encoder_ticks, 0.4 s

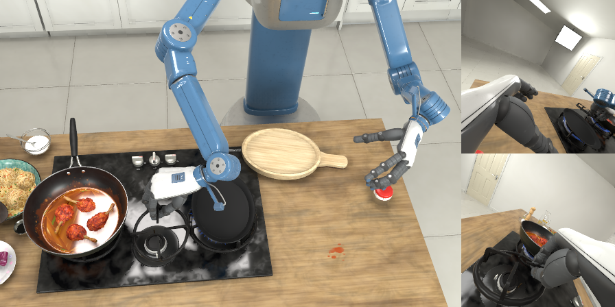R joints 91 33 -111 56 -131 97 -61, 920 -565 136, 5 -35 -93, -4 -94 35, 0, tips 21 59 175, 30 73 178, 6 70 176, -18 73 172, -39 73 155. L joints 34 19 -11 98 65 -63 39, 834 85 243, 1 -89 -45, -100 3 -7, 136, tips 21 15 175, 30 -148 177, 6 -149 178, -18 -150 173, -40 -147 146. Torso joints 411. Camera 1770 -467 1549, -60 8 -80, 9 99 3
3083,2420,781,2684,562,3148,1358,0,21,59,175,30,73,178,6,70,176,-18,73,172,-39,73,155,2432,2269,1924,3158,2787,1328,2490,136,21,15,175,30,-148,177,6,-149,178,-18,-150,173,-40,-147,146,411

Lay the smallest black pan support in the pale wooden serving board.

3094,2428,782,2704,561,3159,1364,0,24,83,165,29,57,172,6,65,174,-18,72,172,-39,73,155,2431,2269,1925,3160,2787,1328,2490,136,21,15,175,30,-148,177,6,-149,178,-18,-150,173,-40,-147,146,411
